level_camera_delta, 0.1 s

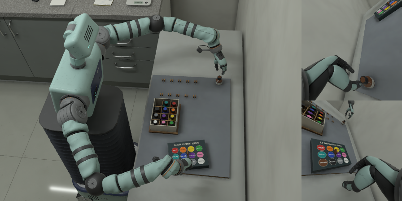R 26 1364 681, 0 100 0, 80 0 60, 15, tips 13 20 104, 13 59 105, 6 36 62. L 248 1373 1256, 0 100 0, -60 0 80, 16, tips 13 -19 104, 13 -59 106, 6 -36 62. Base. Camera 1482, -7 78 62, 100 9 0

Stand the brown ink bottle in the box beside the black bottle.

R500500500500500500499t500500500i500500500m500500500 L500510500500500500502t500502500i500498500m500500500 B500500500
